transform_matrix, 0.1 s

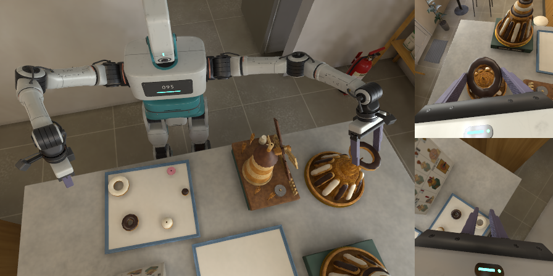R 503 -364 314, 13 -22 -97, -87 -50 0, 32. L 506 731 300, 51 25 -82, 44 -90 0, 101. Base. Camera 833 80 1204, -45 6 -89, 10 99 2
right matrix: 0.482 -0.867 0.129 0.503 -0.838 -0.499 -0.222 -0.364 0.257 -0.001 -0.966 0.314; gripper: 0.032
left matrix: 0.738 0.437 0.515 0.506 0.358 -0.899 0.250 0.731 0.572 0.000 -0.820 0.300; gripper: 0.101
base: 0.000 0.000 0.000

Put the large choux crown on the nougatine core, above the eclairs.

right matrix: 0.482 -0.867 0.130 0.503 -0.837 -0.499 -0.223 -0.364 0.258 -0.001 -0.966 0.314
left matrix: 0.736 0.440 0.515 0.506 0.358 -0.898 0.255 0.739 0.575 -0.003 -0.818 0.296; gripper: 0.098
